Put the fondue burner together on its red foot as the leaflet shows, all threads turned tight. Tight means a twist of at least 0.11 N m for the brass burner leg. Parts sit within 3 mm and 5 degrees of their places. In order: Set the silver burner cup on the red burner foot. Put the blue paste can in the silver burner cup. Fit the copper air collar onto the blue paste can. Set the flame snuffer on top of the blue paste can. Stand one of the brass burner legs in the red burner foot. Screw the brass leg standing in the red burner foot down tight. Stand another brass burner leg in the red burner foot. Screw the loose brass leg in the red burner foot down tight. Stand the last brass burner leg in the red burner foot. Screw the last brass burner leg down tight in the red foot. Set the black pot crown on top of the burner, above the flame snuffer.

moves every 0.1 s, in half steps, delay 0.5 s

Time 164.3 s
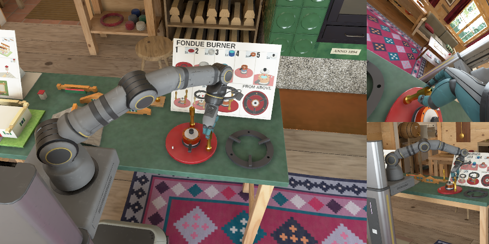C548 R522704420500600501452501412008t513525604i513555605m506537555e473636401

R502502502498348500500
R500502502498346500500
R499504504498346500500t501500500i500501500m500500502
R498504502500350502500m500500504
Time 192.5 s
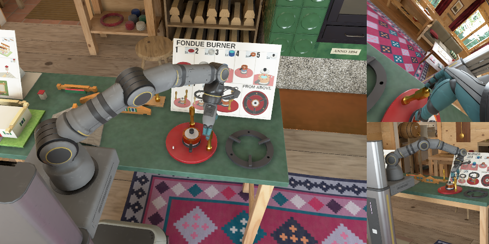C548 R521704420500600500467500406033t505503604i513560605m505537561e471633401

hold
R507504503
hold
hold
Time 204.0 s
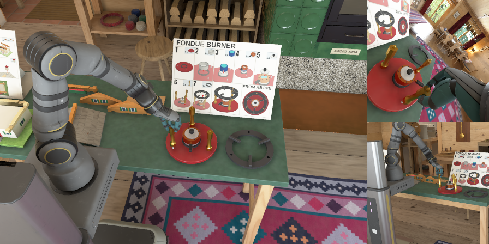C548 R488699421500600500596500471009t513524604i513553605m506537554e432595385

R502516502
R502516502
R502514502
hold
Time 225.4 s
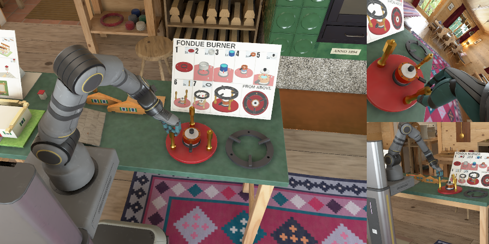C548 R488704422500600500590500457009t514524605i513554605m505536561e449601379

R500504502498656502500t502510497i501492498
R500502502498652502500t502510497i501491497m500500498
R500502502498634502500t502512497i501490497m500501498
R502502502498608502500t501509498i501492498
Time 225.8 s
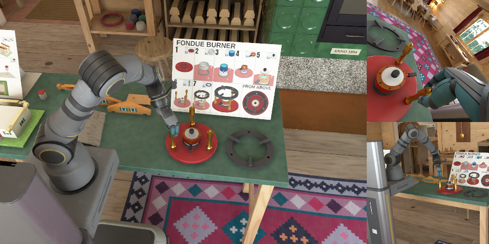C548 R488704422500600501539501408009t512524605i513554605m505536557e458608385

R503502504498550500500t500503499i501498499m500500501
R503502504500488500500t499499500i500501500
R503502504500428500500i500501500e481478506
R502502502500386500500t500499500i500501500
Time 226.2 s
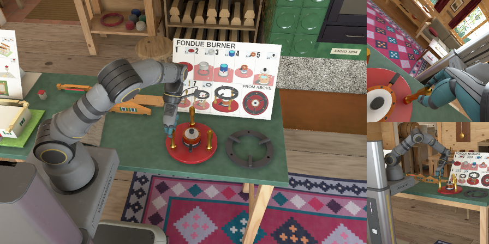C548 R488704422500600501459501409008t513525604i513554605m505536555e466617388

R504502501500362500500
R504502501500350500500
R505502503500346500500
R503502504498346500500e436434474
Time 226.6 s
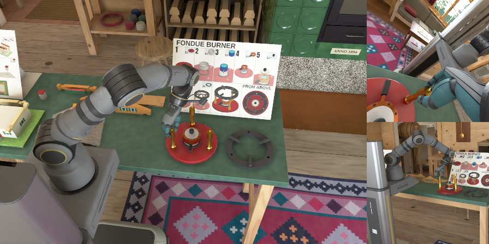C548 R488704422500600500438500422010t513523604i513556605m505537555e468620387

R502502502498346500500
R500502502498350498500i500499500
R500502500498366500500e419436459
R498502500500390500500t499500500i499500501m500500507
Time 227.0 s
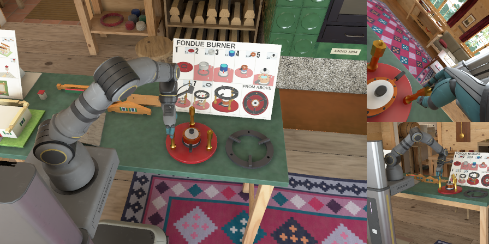C548 R488704422500600501503501400012t513523604i514556605m505537555e465615388

R500504500500424500500i499497501
R500504500500452500500
Rt500504499i500497499
Rt500509498i501493497m500500499
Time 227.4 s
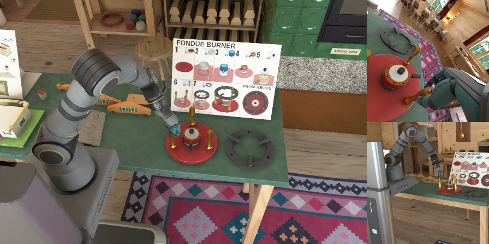C548 R489704422500600500574500433012t513522604i514556605m505537555e456606383

Rt501513497i502489496m500500497
Rt501513497i502488496
Rm500500497
Rm500500497
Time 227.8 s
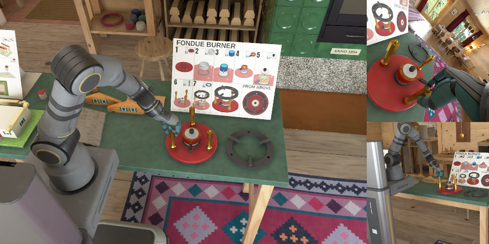C548 R488704422500600500595500469011t513522605i513555606m505537562e448600378

R505502503500504500500t500511497
R505502503500522500500m500500497
R505502503500546500500
R505502503500580500500
R504502501500608500500t502512497m500500498e554540537
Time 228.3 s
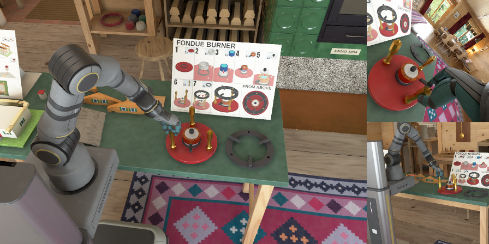C548 R488704422500600500596500471008t513525604i513554605m505537559e447600378

R502504502500626500500
R502504502498634500500
R500502502498638502500t504513496i501490497m500501499
R500502502498638502500
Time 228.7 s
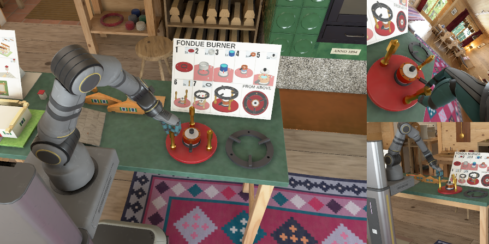C548 R488704422500600500593500463008t512524604i513554605m505537555e448600379

R500502502498640502500
R502502502498636500500e534540510
R502502502498622500500
R502502502498596500500t502509498i501492498
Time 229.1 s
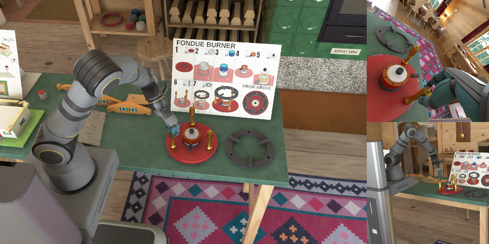C548 R488704422500600501556501417008t511524604i513553605m506537554e458608384

R502502502500544502500t501503499i501497499
R502502502500488502500t500499500i500501500
R502502502500434500500t500499500i500501500
R502502502500398500500t500498500i500502500
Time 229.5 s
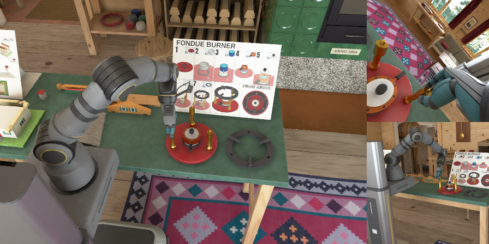C548 R488704422500600501487501401009t512525604i513554605m506538553e465616388

R502502502500376500500
R504502501500366500500
R505502503500362500500m500500501e445440478
R502502502500362500500t500499500m500499504
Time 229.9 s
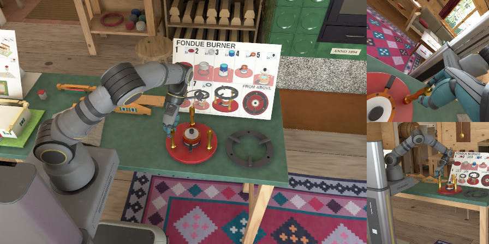C548 R488704422500600500454500411010t512524604i513555605m506538553e468619388

R502502502498362500500m500500505
R500502502498364500500t501503500i500498500m500499508
R500504502498380500500t501505500i500496500e421444462
R498504500500406500500i500496500
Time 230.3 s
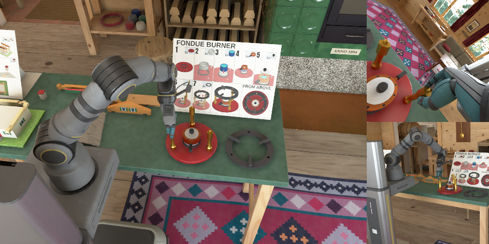C548 R488704422500600501509501400013t512522604i513557605m506538553e463613387

R500504500500458500500t500501500i500499500
R502504500500512500500t499505499i501495499
R504504501500566500500t499509497i501491497m500500497
R504504501500602500500t499506498i501494498e551536535
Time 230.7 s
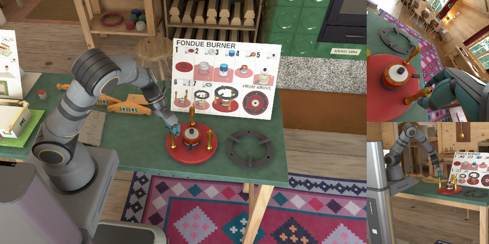C548 R489704422500600500573500432013t512522604i513557605m506537558e454605382

R502504502500624500500t500504499i500497499
R500502502500634500500t502506499i500497499m500500497
R500502502498638500500t503507498i501496499
R500502502498638502500t503508498i501494498m500500497
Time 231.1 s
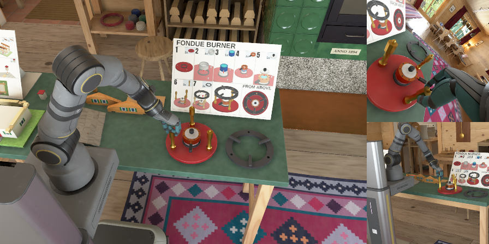C548 R488704422500600500592500461010t514523605i513555605m506536562e449601379

R500504502498638502500t503509498i501492498m500500497e541546521
R502502502498634502500t503510498i501491498
R502502502498620502500t502511497i501490497m500500498
R502502502498594500500t501508498i501492498
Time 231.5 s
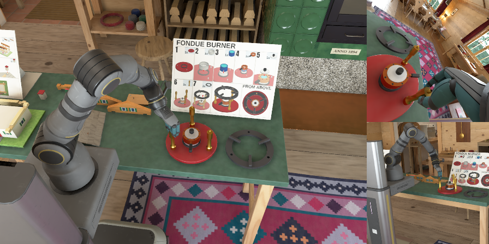C548 R488704422500600501556501417009t511523604i513554605m506536559e458608384

R502502502500544500500t500503499i500497499m500500501
R502502502500490500500t500499500i500501500m500500501
R502502502500436500500t500499500i500502500
R502504502500400500500t500499500
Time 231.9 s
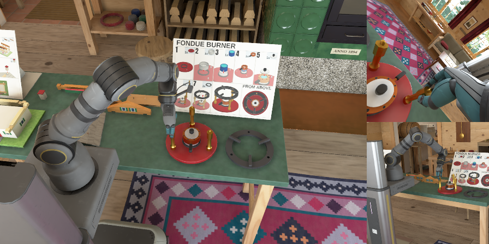C548 R488704422500600501487501401008t513525604i513554605m506536555e465616388

R503502504500378500500
R502502502500368500500e455448486
R504502501500364500500
R502502502498364500500
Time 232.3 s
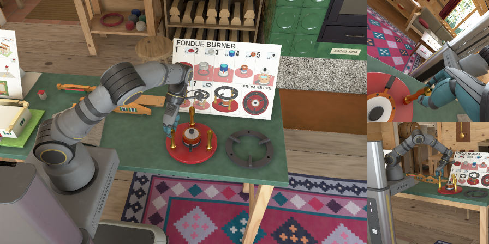C548 R488704422500600500454500411010t513524604i513555605m506536555e467619388

R502502502498364500500i500499500
R500502502498368500500
R500502502500382500500
R500504500500404500500i500499500m499500507e431454468
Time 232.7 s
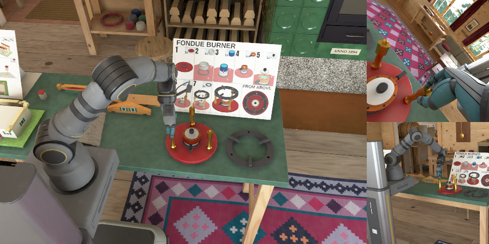C548 R488704422500600501508501400011t513523604i513557605m506536555e463613388

R500504500500432500500i500496500
R502504500500458500500
Rt500503500i500499500
Rt500508498i500495498m500500499
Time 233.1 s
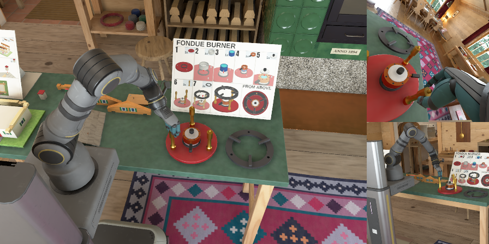C548 R488704422500600500572500430011t513522604i513556605m506536555e455605382

Rt500512497i501490497m501500497
Ri501489497
Rt501512497i502489497m500500497
Rm500500497
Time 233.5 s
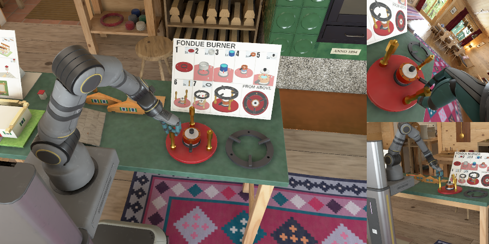C548 R488704422500600500595500467011t513522604i513555606m505536561e448600378

R502502502500504500500
R502504502500522500500t500512497m500500497
R503504504500548500500
R503504504500580500500
R503502504500608502500m500501498
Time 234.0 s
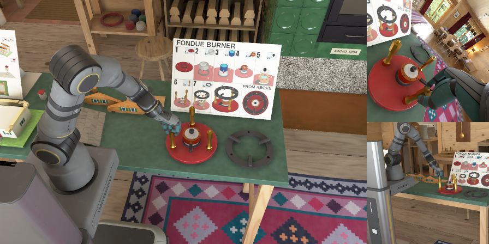C548 R488704422500600500596500471009t513524604i513554605m506536559e447600377

R502504502500626502500e559548544
R502504502498636502500
R500504502498638502500t505512497
R500502502498640500500
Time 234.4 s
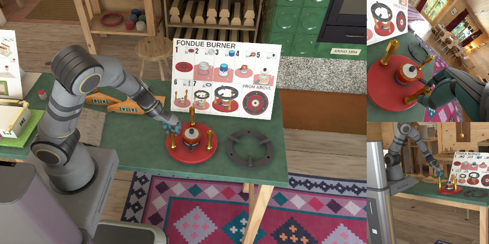C548 R488704422500600500593500463008t513524604i514554605m506537555e449601378

R500502502498640500500
R502502502498636500500
R503504504498622502500e526532499
R503504504498596502500t502509498i500492498
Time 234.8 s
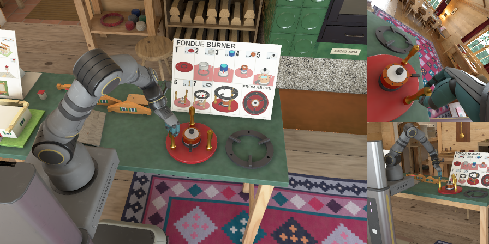C548 R488704422500600501556501417009t510524604i514553605m505537553e458608384

R503502504500544502500t501503499i500497499
R505502503500488500500t500499500i501500500
R502502502500434500500t500498500i501501500
R502504502500396500500t500498500i501501500
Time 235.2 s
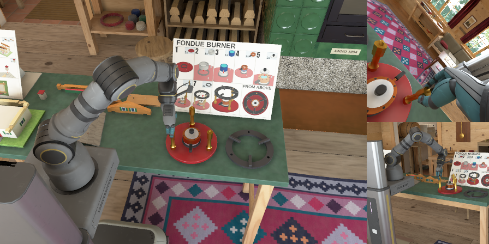C548 R488704422501600501486501401009t512524604i514554605m505537553e465615388

R502504502500374500500t500498500i500501500
R504502501500366500500
R504502501500362500500e446442476
R502502502498362500500t500499500m500500501
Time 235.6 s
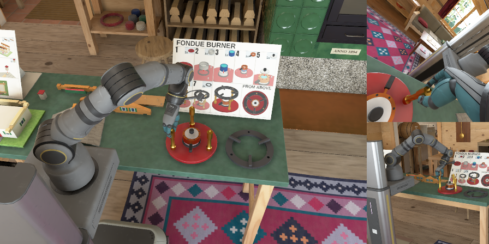C548 R488704422500600500453500412010t512524604i513555605m505537553e468619388

R502502502498360500500i499500500m500499504
R500502502498364500500t501503500i499497500m500499509
R500502502500378500500t500505500i499495500
R498504500500404500500t500505500
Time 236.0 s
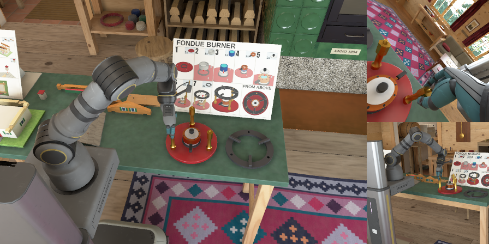C548 R488704422500600501509501400013t512522604i514557606m505537553e463613388

R500504500500456500500t500503499i500497499e463476487
R502504500500512500500t500507498i501492497m500500499
R502504502500566500500t500511497i502488496m500500497
R502502502500604500500t499511497i502488496
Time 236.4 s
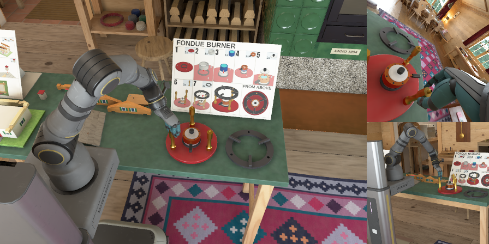C548 R489704422500600500573500432012t512521604i513556606m506536558e455605382

R502502502500626500500t500512496i502488496m500500497
R500502502498636500500m500500497e555552542
R500502502498638502500t503513497
R500502502498638502500m500500497
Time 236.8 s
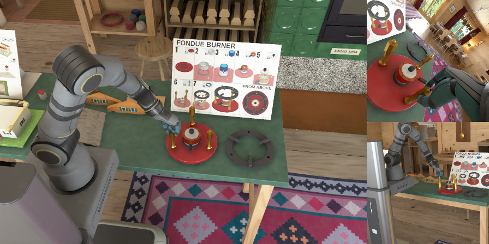C548 R488704422500600500592500461009t514524604i513554605m506536562e449601379

R500502502498638502500
R501502504498636500500
R503502504498620500500m500500498
R503502504500596500500t502509498i501491498
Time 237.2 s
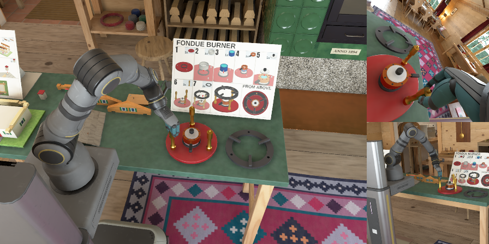C548 R488704422500600501555500417009t511524604i513553605m506537558e458608384

R503502504500544502500t500503499i500497499m500501500
R502502502500490502500t500499500i500500499m500500501
R502504502500436500500t499498500i500501500e482476499
R502502502500398500500t499498500i500501500
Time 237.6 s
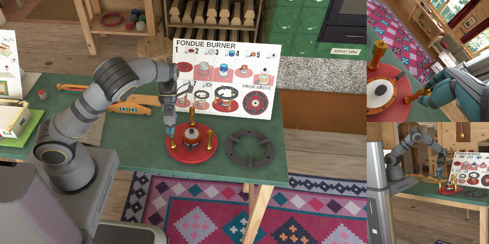C548 R488704422500600500485500401008t512524604i513553605m506537555e465616388

R502502502500376500500t499498500i500501500
R504502501500368500500t500498500
R503502504500364500500
R502502502500364500500m500500502
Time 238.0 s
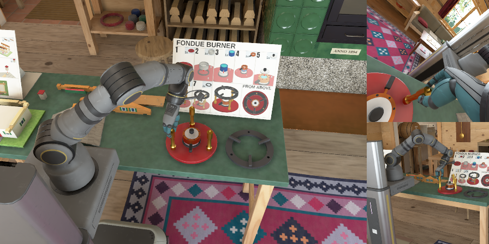C548 R488704422500600500452500412010t512524604i513555605m506537555e467619388

R502502502500362500500m500500504e432436464
R502502502498366500500m500500505
R500502502498382500500i500501500m500500502
R498504500498402500500t501504500i500498500m499500504
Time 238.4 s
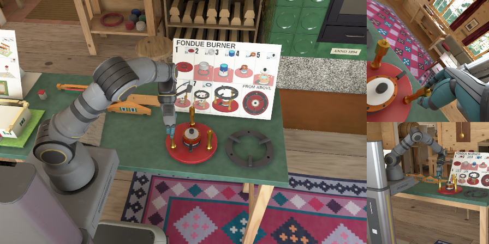C548 R488704422500600500507500400013t512521605i513557605m506537555e464614387

R498504500500432500500t501506500i500496500
R500504500500458500500
Rt500501500i500499500
Rt500505499i501495499m500500499
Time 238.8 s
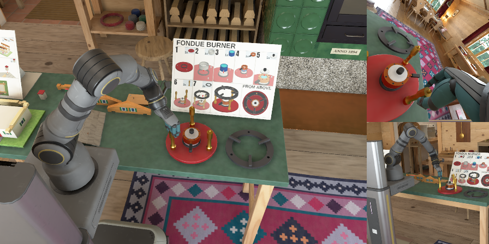C548 R489704422500600501571500430014t512521605i513557605m506536559e455605382

R504504501500496500500t500509497i502490497m500500497
Rt500512496i502488496
Rm500500497
Ri501491497m500500497
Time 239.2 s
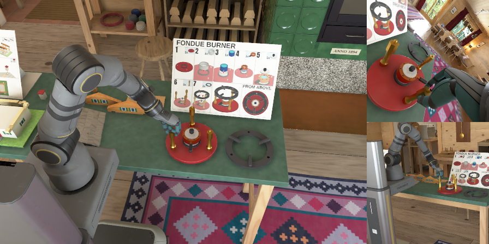C548 R488704422500600500595500467010t513524605i513556605m505536562e448600378

R503502504500504500500t499506499i500496499
R503502504500524500500m500500497
R504502501500548500500e521514514
R504502501500582500500m500501498
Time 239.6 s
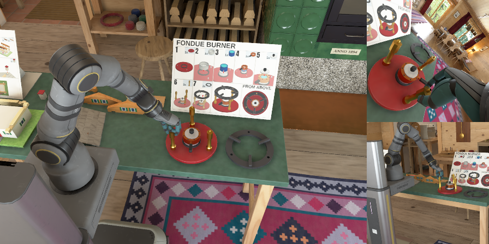C548 R488704422500600500596500471008t514524604i514554605m505536560e447600378

R504504501500610500500
R502504502500630500500
R500504502500638500500t503509498i501494499
R500504502498640502500t504510497i501493498e550552537
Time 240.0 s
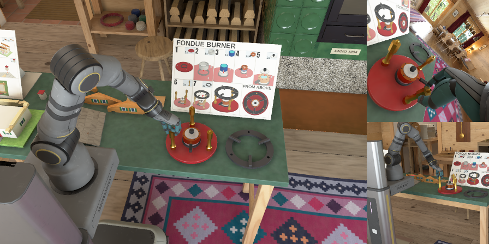C548 R488704422500600500594500466009t513524605i513555605m505536556e447600378

R500502502498642502500t504511497i501492498m500500499
R502502502498642502500t504512497i501490497
R502502502498638500500i501489497m500500498
R503502504498622500500t503513497
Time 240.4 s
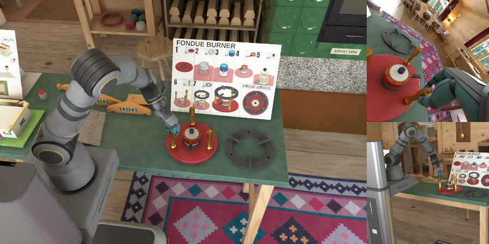C548 R488704422500600501562500422010t511524605i513554605m505537555e456606382

R503502504498596500500t502510498i501491498
R503502504500544502500t500503499i500497499m500500501
R502504502500490502500t499499500i501500500
R502504502500434500500t499498500i500501500e482476499
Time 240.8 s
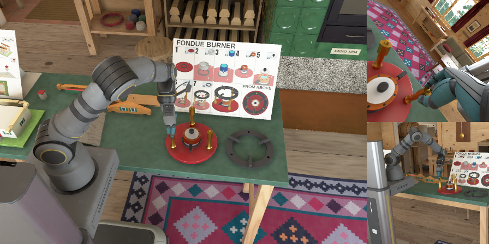C548 R488704422500600501492501400009t512525604i513554605m505537554e464614387

R502504502500396500500t500498500i500501500
R502502502500372500500i500501500
R504502501500362500500
R503502504500358500500t500498500m500500501
